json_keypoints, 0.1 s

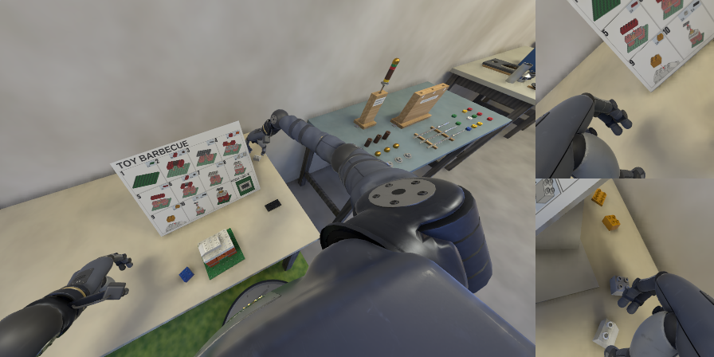R 641 -370 54, 0 0 -100, 84 54 0, 49, tips 15 15 124, 24 79 125, 6 79 125, -10 40 67, -21 39 60. L 398 219 122, 0 0 -100, -97 22 0, 50, tips 15 -14 124, 24 -79 125, 6 -79 125, -10 -41 66, -21 -39 59. Base. Head -37 53. Camera 110 -44 663, 48 -36 -80, -60 -80 0
{"right": {"points": [640.5, -369.7, 174.1, 611.7, -388.6, 54.0, 669.7, -351.0, 54.1], "thumb": [15.1, 14.6, 124.1], "index": [23.7, 78.9, 125.2], "middle": [6.2, 78.7, 125.2], "ring": [-10.0, 40.1, 66.5], "little": [-21.0, 39.3, 60.0]}, "left": {"points": [398.6, 218.2, 241.9, 364.3, 226.4, 122.0, 432.0, 210.8, 121.7], "thumb": [15.0, -14.5, 124.2], "index": [24.3, -78.9, 125.3], "middle": [5.9, -79.0, 125.4], "ring": [-9.9, -40.8, 65.7], "little": [-21.1, -38.9, 59.3]}, "base": [0.0, 0.0, 0.000], "head": [-0.640, 0.926]}

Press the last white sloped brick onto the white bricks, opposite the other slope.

{"right": {"points": [640.1, -370.5, 159.9, 615.1, -386.8, 39.9, 665.3, -354.3, 39.9], "thumb": [15.1, 19.0, 124.1], "index": [23.7, 74.7, 125.2], "middle": [6.2, 74.5, 125.1], "ring": [-10.1, 40.4, 66.0], "little": [-20.7, 39.4, 60.1]}, "left": {"points": [398.6, 218.1, 241.8, 364.2, 226.4, 122.0, 432.2, 210.7, 121.7], "thumb": [15.1, -14.6, 124.2], "ring": [-10.0, -40.7, 65.2], "little": [-20.8, -38.9, 59.4]}, "base": [-0.1, 0.0, 0.000], "head": [-0.638, 0.925]}
